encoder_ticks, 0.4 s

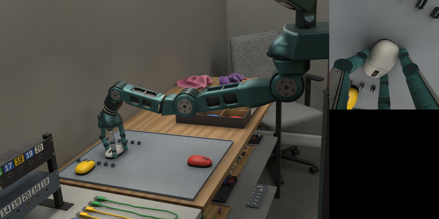R joints 14 71 34 -7 -71 -169, 702 -169 36, -8 4 -100, -90 43 9, 63, tips 0 -39 160, 35 20 164, -35 20 164. Torso joints 482. Base. Camera 346 1328 701, 10 -94 -32, -99 -8 -7
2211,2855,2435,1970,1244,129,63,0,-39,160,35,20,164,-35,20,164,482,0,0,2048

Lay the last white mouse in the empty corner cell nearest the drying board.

2211,2863,2429,1971,1237,128,48,0,-27,158,31,19,164,-30,18,164,482,0,0,2048
